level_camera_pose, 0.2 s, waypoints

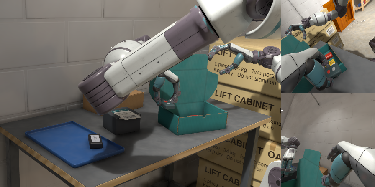R 379 313 1681, -78 60 -16, -61 -69 39, 67, tips 22 15 153, 29 101 154, 6 102 154. L 131 443 1456, 0 100 0, -92 0 -39, 38, tips 22 -30 153, 30 -88 154, 6 -89 154. Base. Camera 571, 2 27 96, 100 -6 0
R595578670422560484439431539067t500500500i500500500m500500500 L533611614500600500408500461038t500500500i500500500m500500500 B500500500

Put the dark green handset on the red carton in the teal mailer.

R595578670422560484439431539066t500499500 L555611626500600500409500459023t502490498i500506499m500503499
